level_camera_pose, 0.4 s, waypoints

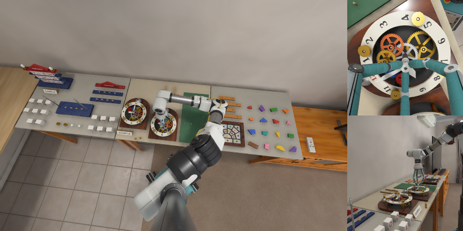R -85 1109 409, 1 100 0, -91 1 -41, 12, tips 0 -12 199, 12 7 199, -11 6 199. Base. Head -39 67. Camera 1228, 0 92 39, 100 0 0
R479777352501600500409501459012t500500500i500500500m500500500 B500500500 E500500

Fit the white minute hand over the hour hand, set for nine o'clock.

R479780352501600500409501459000t500507498i491495497m509495497
